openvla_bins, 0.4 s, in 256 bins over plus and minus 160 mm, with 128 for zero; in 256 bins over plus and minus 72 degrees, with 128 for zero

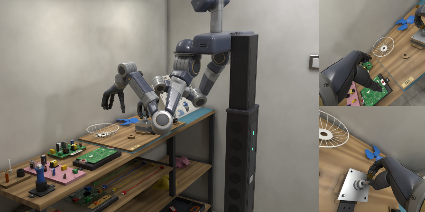R -89 64 2068, 2 97 25, -69 -16 70, 11, tips 15 34 123, 24 61 124, 7 61 124, -10 41 57, -22 41 52. L -213 13 1746, 2 97 24, 71 16 -68, 96, tips 15 9 124, 21 -102 125, 4 -102 125, -12 -103 122, -27 -100 105. Base. Camera 1476, -2 -97 -24

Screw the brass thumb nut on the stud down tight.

128 128 128 128 141 132 0 128 126 129 128 128 128 128 128 128 128 129 128 128 129 127 128 128 128 128 128 128 253 128 128 128 128 128 128 128 128 128 128 128 128 128 128 128 128 128 128
